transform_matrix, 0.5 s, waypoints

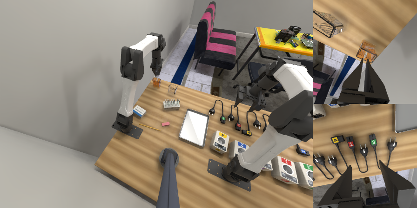R 399 -296 127, -2 4 -100, 1 100 4, 75. L 468 271 114, 12 -2 -99, -31 95 -5, 11. Camera -94 29 634, 52 23 -82, 40 -92 0
right matrix: -1.000 0.007 -0.017 0.399 0.006 0.999 0.038 -0.296 0.017 0.038 -0.999 0.127; gripper: 0.075
left matrix: -0.944 -0.307 0.118 0.468 -0.311 0.950 -0.016 0.271 -0.107 -0.052 -0.993 0.114; gripper: 0.011

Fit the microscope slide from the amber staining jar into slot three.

left matrix: -0.947 -0.296 0.124 0.470 -0.300 0.954 -0.009 0.270 -0.116 -0.046 -0.992 0.111
